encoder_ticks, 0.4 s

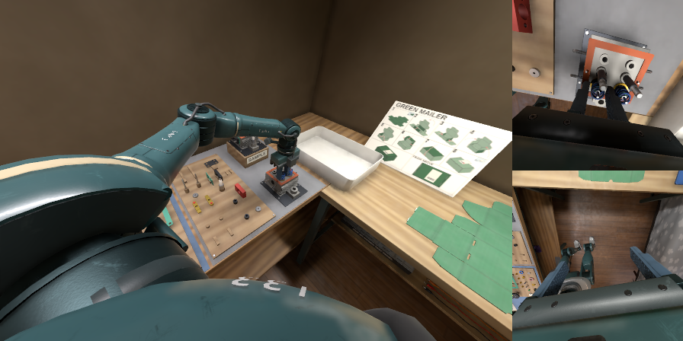R joints -13 132 40 98 -46 102 -148, 368 -310 493, 0 0 -100, 0 -100 0, 110. L joints 83 37 -101 65 -88 73 103, 570 283 87, 0 0 -100, 97 -26 0, 29. Torso joints 474. Base. Head 38 42. Camera 95 52 579, 58 46 -67, 62 -79 0
1899,3544,2503,3158,1524,3208,367,110,2988,2469,894,2782,1041,2880,3217,29,474,0,0,2048,2481,2527

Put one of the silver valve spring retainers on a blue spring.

1900,3544,2503,3159,1524,3208,367,110,2999,2474,897,2792,1043,2890,3221,29,474,0,0,2048,2479,2526
